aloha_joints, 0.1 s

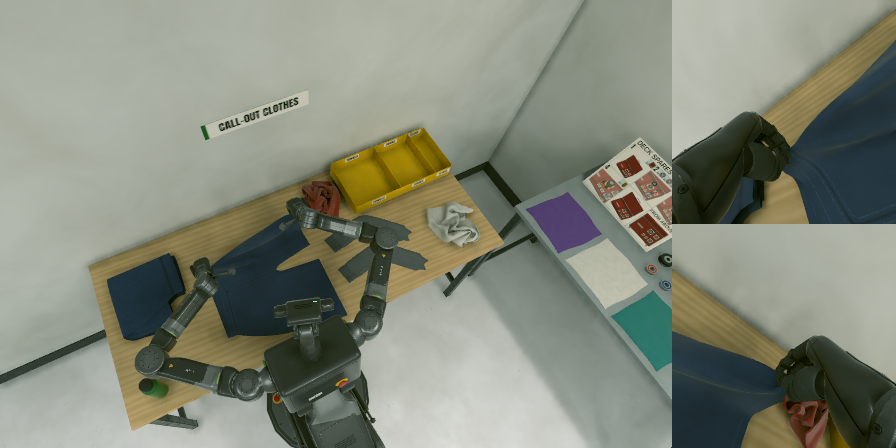R joints 102 44 -83 96 -125 71 -123, 639 -195 145, 17 0 -99, 99 0 17, 0, tips 19 52 120, 22 62 127, 4 52 124, -12 51 122, -27 53 109. L joints 102 54 -94 111 49 -65 68, 582 219 80, 16 0 -99, -99 0 -16, 0, tips 14 -48 120, 17 -62 126, 4 -58 124, -12 -54 122, -28 -56 109. Torso joints 187. Base. Camera -203 101 1736, 40 -24 -88, -46 -89 4
[1.787, 0.940, -1.649, 1.938, 0.853, -1.138, 1.182, 0.00, 0.014, -0.048, 0.120, 0.017, -0.062, 0.126, 0.004, -0.058, 0.124, -0.012, -0.054, 0.122, -0.028, -0.056, 0.109, 1.776, 0.765, -1.442, 1.682, -2.183, 1.242, -2.152, 0.00, 0.019, 0.052, 0.120, 0.022, 0.062, 0.127, 0.004, 0.052, 0.124, -0.012, 0.051, 0.122, -0.027, 0.053, 0.109, 0.187, 0.000, 0.000, 0.000]

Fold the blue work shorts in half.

[1.786, 0.966, -1.642, 1.992, 0.821, -1.150, 1.211, 0.00, 0.020, -0.073, 0.106, 0.020, -0.038, 0.115, 0.005, -0.049, 0.120, -0.012, -0.055, 0.122, -0.028, -0.056, 0.109, 1.795, 0.817, -1.426, 1.799, -2.193, 1.284, -2.101, 0.00, 0.020, 0.076, 0.105, 0.020, 0.035, 0.115, 0.004, 0.046, 0.120, -0.012, 0.051, 0.122, -0.027, 0.052, 0.109, 0.187, 0.000, 0.000, 0.000]
